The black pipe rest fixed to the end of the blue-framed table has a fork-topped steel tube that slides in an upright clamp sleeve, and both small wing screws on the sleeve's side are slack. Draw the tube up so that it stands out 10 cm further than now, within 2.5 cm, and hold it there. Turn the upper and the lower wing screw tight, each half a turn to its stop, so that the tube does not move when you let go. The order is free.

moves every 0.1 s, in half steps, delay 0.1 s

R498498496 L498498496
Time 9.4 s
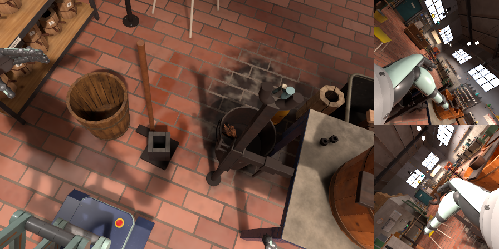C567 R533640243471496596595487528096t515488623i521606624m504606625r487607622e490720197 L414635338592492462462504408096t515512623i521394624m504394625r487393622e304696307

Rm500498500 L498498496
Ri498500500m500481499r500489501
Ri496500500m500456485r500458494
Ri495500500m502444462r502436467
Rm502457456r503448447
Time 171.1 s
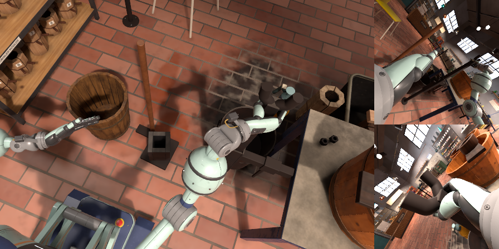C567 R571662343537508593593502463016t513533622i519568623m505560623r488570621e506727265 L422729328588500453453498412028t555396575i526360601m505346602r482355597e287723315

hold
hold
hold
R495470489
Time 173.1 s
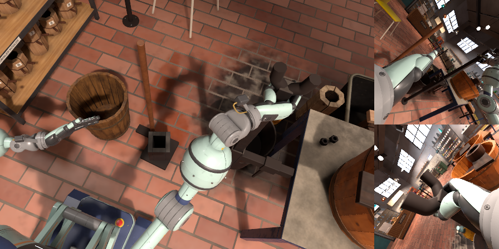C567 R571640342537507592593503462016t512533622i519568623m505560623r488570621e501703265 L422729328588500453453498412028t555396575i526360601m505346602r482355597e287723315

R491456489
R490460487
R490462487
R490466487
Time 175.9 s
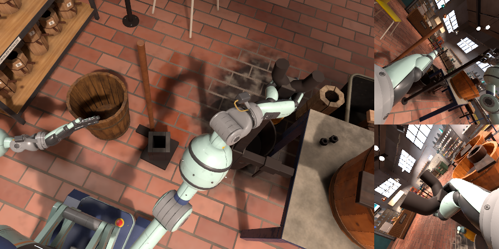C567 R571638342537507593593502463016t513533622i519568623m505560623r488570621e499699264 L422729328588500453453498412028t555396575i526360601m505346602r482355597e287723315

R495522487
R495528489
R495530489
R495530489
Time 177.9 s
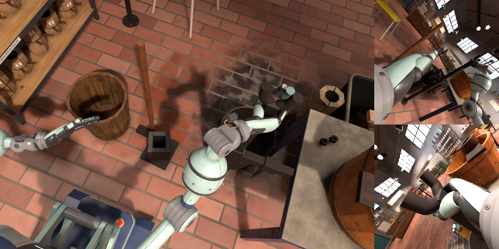C567 R571663343537507593593501463016t514533622i519568623m505560623r488570621e507727264 L422729328588500453453498412028t555396575i526360601m505346602r482355597e287723315

R496506486t499500500i500501500m500501500r500501500
R496510484t499500500
R492514482t499500499i500501500m500500499r500501500
R492514475i500501500m500499499r500500499
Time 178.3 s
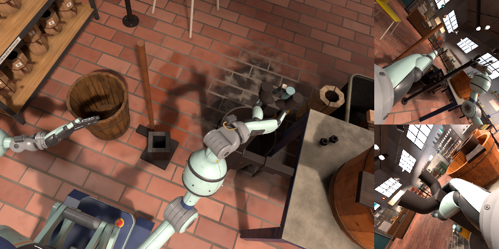C567 R570664342537507593593500463022t514530623i519570623m505564625r488573622e507729264 L421729328588500453453498412028t555396575i526360601m505346602r482355597e287723315

R484512457t499497499i500504500m500501498r500503499
R473510437t500490500i500511501m499508498r500506499
R466506419t501486500i501515501m499509496r500510500
R465506422t502482500i502517501m499513497r500512500e516538476
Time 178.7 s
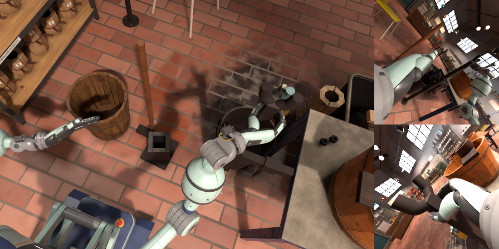C567 R567666333537507592593500462040t514522623i519579624m505575625r488578621e509735262 L421729328588500453453498412028t555396575i526360601m505346602r482355597e287724315

R471510432496500502500t501486501i502513501m499515499r500511500e516530476
R475506441t500490501i501510501m500511501r500510500e511524480
R465496469492498497500t500491501m500509502r500510500
R453488496486498493500i500505500r500506500
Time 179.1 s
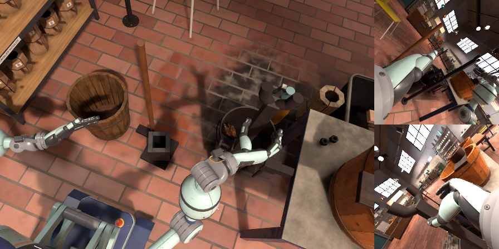C567 R561667319538508592593499462075t515504624i521597626m504591624r488592621e513741256 L421729328588500453453498412028t555396575i526360601m505346602r482355597e287724315

R434484519477498488500i500502500r500502500
R420480525471498482500t500499500i500500499r500499500
R418486526467498479500i500498500r500498500
R422494526468498481500i500498500e486482519
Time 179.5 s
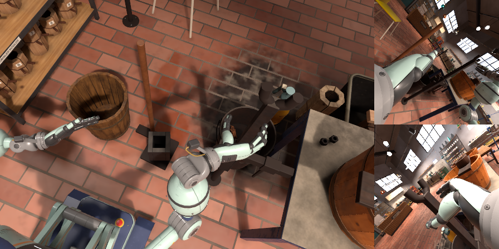C567 R547664323538520590592483465083t515499624i521599625m504595625r488596621e511738259 L421729328588500453453498412028t555396575i526360601m505346602r482355597e287724315

R432502529468498481500i500498500e487486516
R441508529468500481500i500497500e487486516
R448514531466500482500i500497500
R452520531466500482500
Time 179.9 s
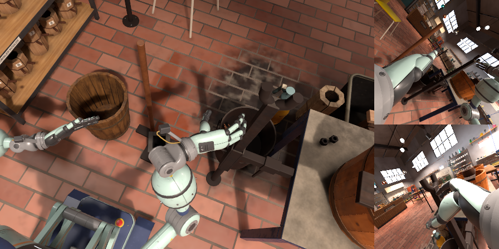C567 R533666329542534584588463471081t515499624i521596625m504595625r488595621e509733262 L421729328588500453453498412028t555396575i526360601m505346602r482355597e287724315

R457522531466500482500
R460526530466500482500
R465530530468502481500
R469534530469502483500
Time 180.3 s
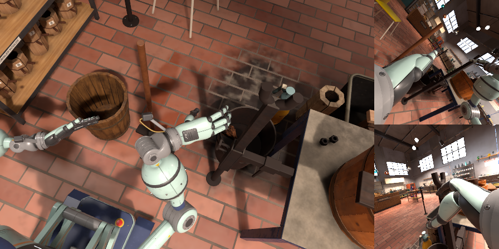C567 R525672335549547573581445481081t515499624i521595625m504595625r488595621e507732264 L421729328588500453453498412028t555396575i526360601m505346602r482355597e287724315

R474538531467502484500
R478540531467502484500e492500508
R482544529466502482500e492502508
R487546525467504484500
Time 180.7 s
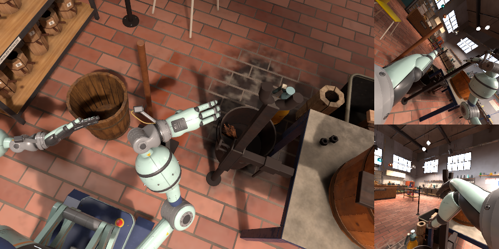C567 R520681342557556560573432494081t515499624i521595625m504595625r488595621e505731266 L421729328588500453453498412028t555396575i526360601m505346602r482355597e287724315

R488550527465504484500
R489552526465504484500
R495554524467502484500
R499556522467504484500
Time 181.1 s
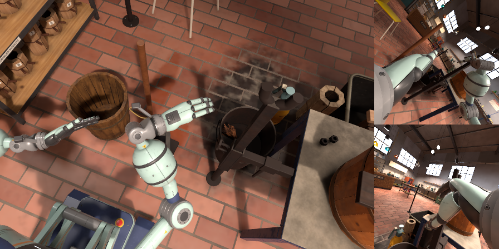C567 R518692347566561543564424509081t515499624i521595625m504595625r488595621e504733267 L421729328588500453453498412028t555396575i526360601m505346602r482355597e287723315

R502556521467504484500
R502558519467504484500
R505560517465504484500e494514502
R507562517465504484500e493510505
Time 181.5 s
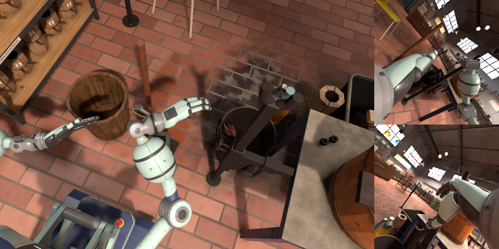C567 R519704352575561526555421526081t515499624i521595625m504595625r488595621e503736267 L421729328588500453453498412028t555396575i526360601m505346602r482355597e287723315

R512562512467504484500
R513566510468506485500
R517566508466506486500
R516566506465504484500
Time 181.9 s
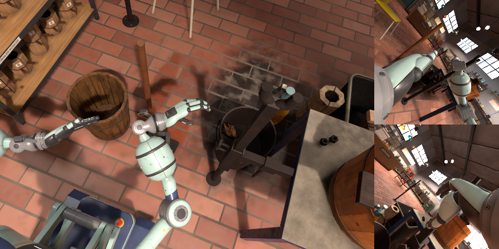C567 R522718354583556508547423543081t515499624i521595625m504595625r488595621e503738267 L421729328588500453453498412028t555396575i526360601m505346602r482355597e287723315

R519568503465504484500
R522568501466506486500
R525568498468506485500
R524568496468506485500e492520501
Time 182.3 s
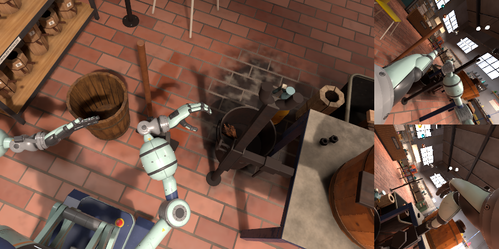C567 R527731355589546491541431560081t515499624i521595625m504595625r488595621e502743267 L421729328588500453453498412028t555396575i526360601m505346602r482355597e287723315

R527570493466506486500e493520499
R528568490466506486500e490522502
R531568485466506486500e491526499
R532568482466506486500e491526499
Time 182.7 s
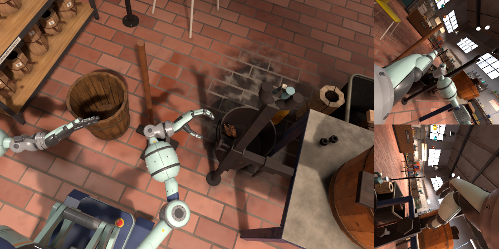C567 R533746354592532478537443573081t515499624i521595625m504595625r488595621e503747265 L421729328588500453453498412028t555396575i526360601m505346602r482355597e287723315

R533568481466504486500e491528499
R534566479466506486500e489526500
R536560476469506487500
R531552476471504488500
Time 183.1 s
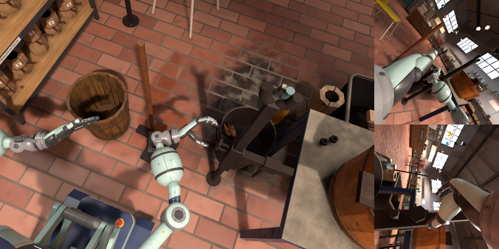C567 R540760350593515467536459584081t515499624i521595625m504595625r488595621e503751263 L421729328588500453453498412028t555396575i526360601m505346602r482355597e287723315

R524538479479504492500
R515524485487502495500
R505512491492500497500
hold
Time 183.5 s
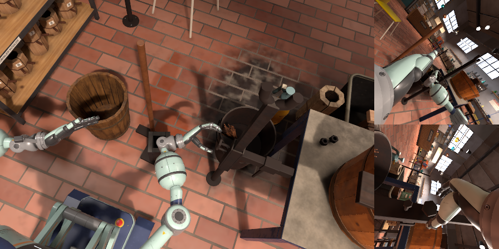C567 R545767347593504464535468588081t515499624i521595625m504595625r488595621e504755261 L421729328588500453453498412028t555396575i526360601m505346602r482355597e287723315

hold
hold
Rm500499500
Rt500497500i498503500m500486497r500493500
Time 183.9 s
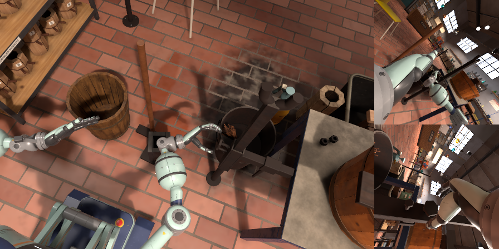C567 R545767347593504464535469588081t515499624i521595625m504595625r488595621e504755261 L421729328588500453453498412028t555396575i526360601m505346602r482355597e287723315

Rt500493500i496507500m501461482r500467492
Rt500490499i495510499m502454463r501449469
Rt500492498i496507498m502467457r502456451
Rm501485470r502479456
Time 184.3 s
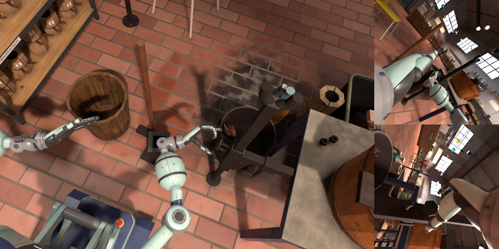C567 R545767347593504464535469588072t515491624i517604625m505551599r489552603e504755261 L421729328588500453453498412028t555396575i526360601m505346602r482355597e287724315

Rr501495475
Rm500498493
Rr500499496
Rr500500498
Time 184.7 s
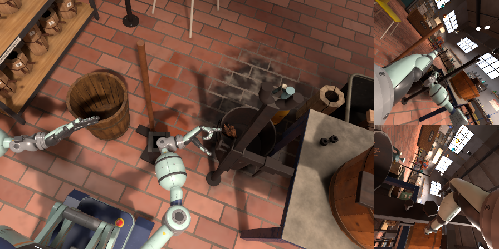C567 R545767347593504464535469588069t515488623i515602625m506543576r490540568e504755261 L421729328588500453453498412028t555396575i526360601m505346602r482355597e287724315

hold
hold
hold
hold
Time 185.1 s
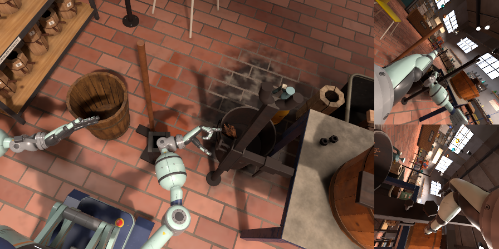C567 R545767347593504464535469588070t515488623i515602625m506543574r490540566e504755261 L421729328588500453453498412028t555396575i526360601m505346602r482355597e287724315

hold
hold
hold
hold
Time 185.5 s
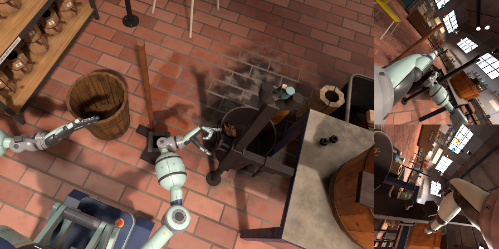C567 R545767347593504464535469588070t515488623i515602625m506543574r490540566e504755261 L421729328588500453453498412028t555396575i526360601m505346602r482355597e287724315

hold
hold
hold
hold
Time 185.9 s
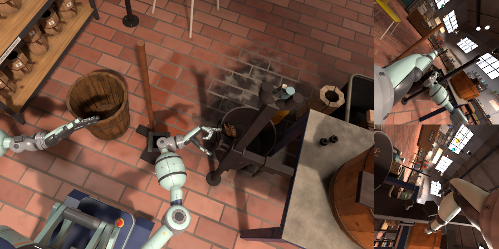C567 R545767347593504464535469588070t515488623i515603625m506543574r490540566e504755261 L421729328588500453453498412028t555396575i526360601m505346602r482355597e287724315

hold
hold
hold
hold
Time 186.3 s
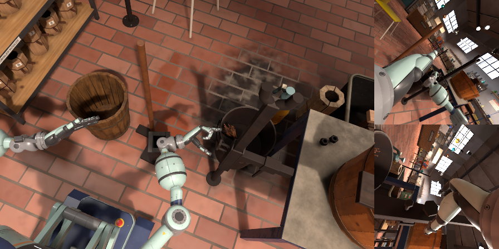C567 R545767347593504464535469588070t515488623i515603625m506543574r490540566e504755261 L421729328588500453453498412028t555396575i526360601m505346602r482355597e287724315

R507498495t501504501i500499500
R514498492t501511502i500496501
R519498488t500513502i499493501
R517498489t500514501i500493500
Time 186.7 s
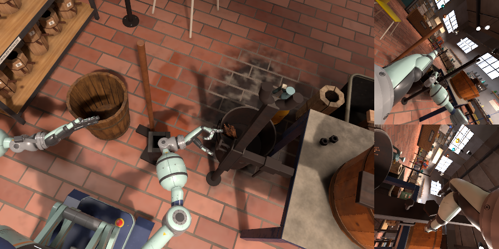C567 R547767346593504464535469588061t515494624i515597626m506543574r490540566e505755260 L421729328588500453453498412028t555396575i526360601m505346602r482355597e287724315

R513498490t500512500i500495499
R510498493t500510500i500497498
R507496495t500504500i500496499
R502496495t500503500i500498500
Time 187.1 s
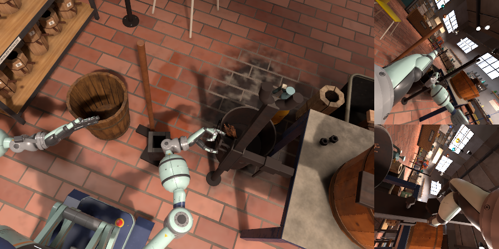C567 R550768345593504464535469588043t515509624i515590626m506543574r490540566e506755259 L421729328588500453453498412028t555396575i526360601m505346602r482355597e287724315

Ri500496500
Ri500496500
hold
Rt500503500
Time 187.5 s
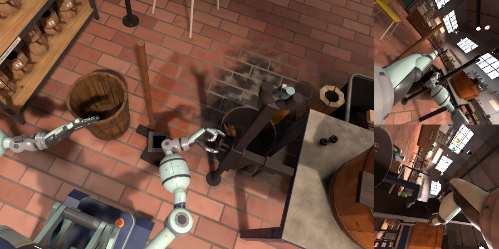C567 R550767345593504464535469588039t515510624i515585626m506543574r490540566e506755258 L421729328588500453453498412028t555396575i526360601m505346602r482355597e287724315

Rt499500500
Rt500503500i500497500
Rt500503500i500496500
Rt500504500i500496500
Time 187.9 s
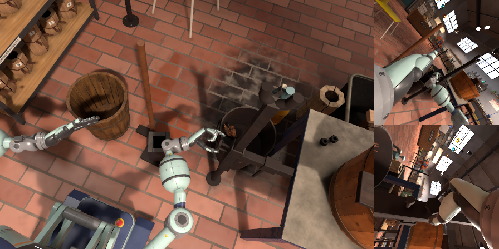C567 R550767345593504464535469588036t515512624i515583626m506543574r490540566e506755258 L421729328588500453453498412028t555396575i526360601m505346602r482355597e287724315

Rt500504500i500496500
Rt500503500i500495500
Rt500503500i500495500
Rt500504500i500494500
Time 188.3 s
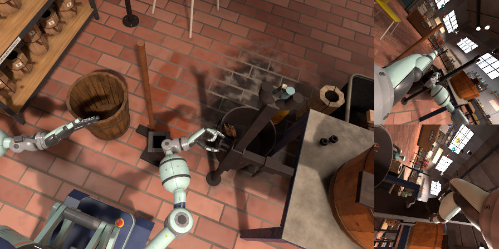C567 R550767345593504464535469588029t515516624i515578626m506543574r490540566e506755258 L421729328588500453453498412028t555396575i526360601m505346602r482355597e287724315

Rt500504500i500499500
Rt500504500
Rt501505499i501492498
Rt501517496i502479495m500500498r500500497
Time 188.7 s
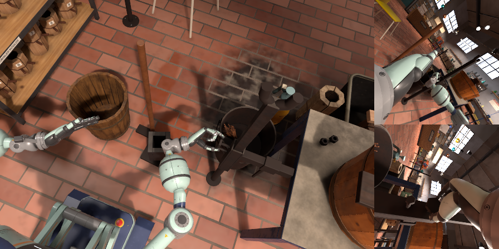C567 R550767345593504464535469588026t515519625i515577626m506543574r490540566e506755259 L421729328588500453453498412028t555396575i526360601m505346602r482355597e287724315

Rt502528492i503469491m500500497
Rt503530491i504468490m500500497r500500497
R498498496504500500500t503530491i504468490m500500497r500500497
R498496496516500497500m500500497r500500497
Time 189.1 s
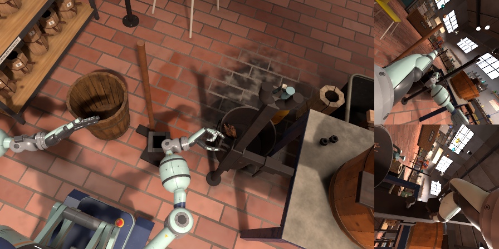C567 R550767345593504464535469588023t515521624i515574625m506543571r490540563e506755258 L421729328588500453453498412028t555396575i526360601m505346602r482355597e287724315

R498496496528498495500m500500497
R498496496535496491500m500500497r500501497
R499496494538496493500
R499496494540496492500m500500497r500501497
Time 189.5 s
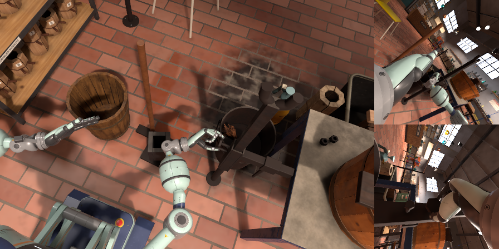C567 R550768345594508467532451581023t514520624i514574625m506543568r490541559e506756258 L421729328588500453453498412028t555396575i526360601m505346602r482355597e287723315

R499496494539496490500e480510515
R499496494537494491500m500500497r500501498
R499496494535494491500
R500496496522496495500
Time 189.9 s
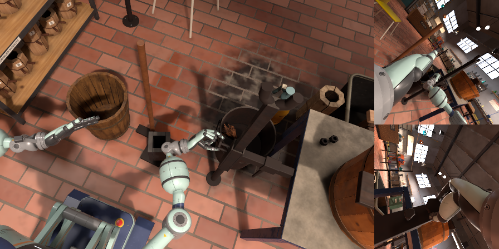C567 R550768345596512474526429566024t514520624i514573625m506543564r490542557e505758258 L421729328588500453453498412028t555396575i526360601m505346602r482355597e287724315

R500496496509500496500t503531490m500501499r500501499
hold
hold
Rt503524494i504477494m500501500
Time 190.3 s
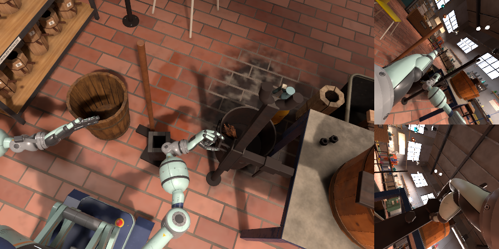C567 R550768345596512475525424560024t514520624i514573625m506544563r490543556e504759259 L421729328588500453453498412028t555396575i526360601m505346602r482355597e287723315

Rt501508499i502492499m501500500
Rt500499500i500501500m500499500
Rm500499500
Rt499500500i499501500
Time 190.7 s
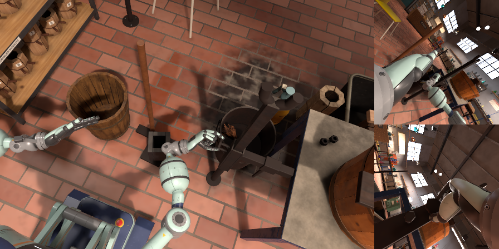C567 R550767345596511475525424560027t515517624i515575625m506544563r490543556e504759259 L421729328588500453453498412028t555396575i526360601m505346602r482355597e287723315

Rt499500500i500501500
Rt500498500i500503500
Rt500494500i500507500m500500503r500499503
Rt501490500i500509500m500500506r500499505
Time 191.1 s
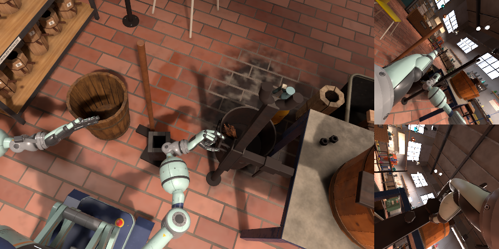C567 R550767345596511475525424560029t514516624i514577625m506544563r490543556e504759259 L421729328588500453453498412028t555396575i526360601m505346602r482355597e287724315

Rt501490500i501511500m500499507r500499505
Rt501490500i501511500m500500506r500499506
Rt501490500i501511500m500500505r500499505
Rt500492500i500508500m500501504r500499504
